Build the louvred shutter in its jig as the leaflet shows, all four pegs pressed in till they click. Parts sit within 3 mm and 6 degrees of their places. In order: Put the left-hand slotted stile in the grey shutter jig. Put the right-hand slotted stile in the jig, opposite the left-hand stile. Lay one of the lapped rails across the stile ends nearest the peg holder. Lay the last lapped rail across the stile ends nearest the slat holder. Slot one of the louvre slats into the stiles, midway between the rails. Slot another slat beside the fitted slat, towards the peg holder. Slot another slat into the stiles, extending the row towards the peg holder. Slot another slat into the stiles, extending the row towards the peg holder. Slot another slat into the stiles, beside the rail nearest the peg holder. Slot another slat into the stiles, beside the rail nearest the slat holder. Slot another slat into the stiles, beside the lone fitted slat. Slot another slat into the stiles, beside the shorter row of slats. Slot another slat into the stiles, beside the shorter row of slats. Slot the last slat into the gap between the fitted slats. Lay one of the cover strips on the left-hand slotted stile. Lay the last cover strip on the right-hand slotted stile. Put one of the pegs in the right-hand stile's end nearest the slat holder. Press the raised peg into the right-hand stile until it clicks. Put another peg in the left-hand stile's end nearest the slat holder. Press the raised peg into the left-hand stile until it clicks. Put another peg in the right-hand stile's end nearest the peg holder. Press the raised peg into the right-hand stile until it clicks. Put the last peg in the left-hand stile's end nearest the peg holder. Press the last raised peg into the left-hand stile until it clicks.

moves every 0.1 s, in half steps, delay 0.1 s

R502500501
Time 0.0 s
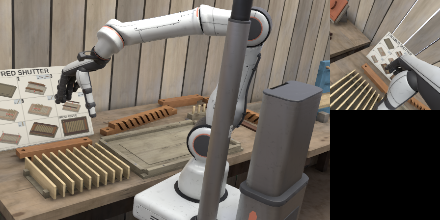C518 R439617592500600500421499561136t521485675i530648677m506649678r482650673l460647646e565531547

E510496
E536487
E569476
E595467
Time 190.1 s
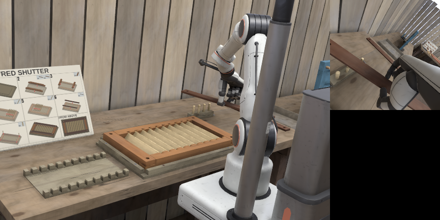C518 R587648731501600501558498581018t524539655i524594655m509564589r486560580l469560573e581540607

R431496418497476500500
R429498419499474502500
R428498418497474503500
R429498419496474502500
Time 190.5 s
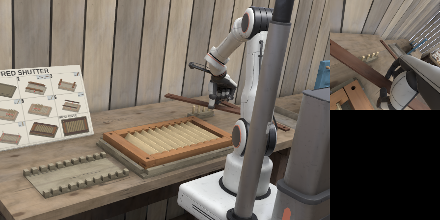C518 R572647713501600501541498591018t524539655i524594655m509564589r486561580l469560573e580533591

R431498421497474500500
R429498417499474502500
R431498418497474503500
R429500419496474502500
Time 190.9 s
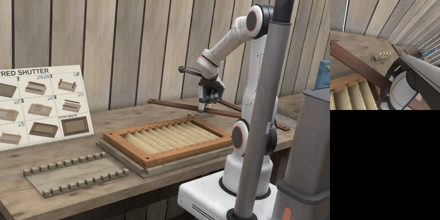C518 R556646695501600502523498597018t524539655i524594655m509564589r486561580l469560573e582530576

R430500422496474502500
R429500419497474503500
R429500419497476503500
R428500418496474502500
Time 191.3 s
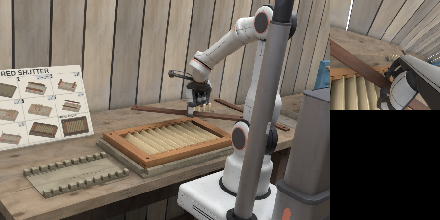C518 R541646678501600502503498600018t524539655i524594655m509564589r486561580l469560573e585529565

R428502421496474502500
R428502418496474502500
R429504419496474502500
R428504421497474503500
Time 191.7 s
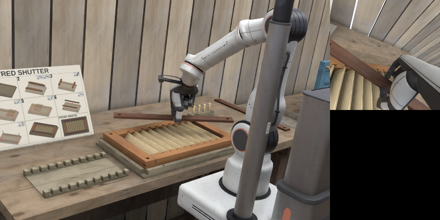C518 R525646660501600501484499599018t524539655i524594655m509564589r486561580l469560573e591529558

R430506422497474503500
R429508419496472502500
R428512418496474502500
R428512421496474502500
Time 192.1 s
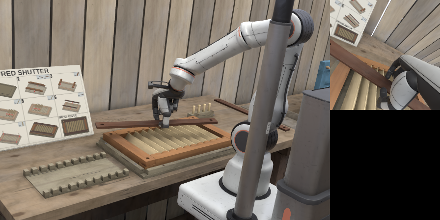C518 R510647642501600502465499594018t524539655i524594655m509564589r486561580l469560573e595530557

R430514422496474502500
R430514422497474503500
R431516423497476503500
R437514429496478502500
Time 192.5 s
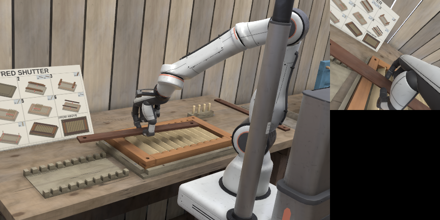C518 R494650625501600502448499585018t524539655i524594655m509564589r486561580l469560573e593529561

R448512440496480502500
R462508458499486502500
R480504478499492502500
hold
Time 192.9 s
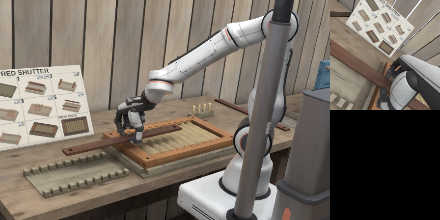C518 R483653612501600502436499577018t524539655i524594655m509564589r486561580l469560573e588529564

hold
hold
R502498501499500502500
hold
